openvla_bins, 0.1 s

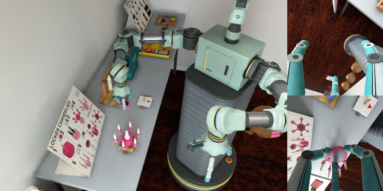R -114 42 1382, 2 69 73, 94 23 -24, 43, tips 0 -21 146, 29 17 146, -29 17 147. L 246 236 918, 3 69 72, -71 -49 50, 142, tips 0 82 147, 71 -41 147, -71 -41 147. Base. Camera 1236, -2 -69 -72

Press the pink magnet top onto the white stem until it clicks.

130 143 117 127 126 126 50 128 128 128 128 128 128 128 128 128 128 128 128 128 128 128 255 128 128 128 128 128 128 128 128 128 128 128 128
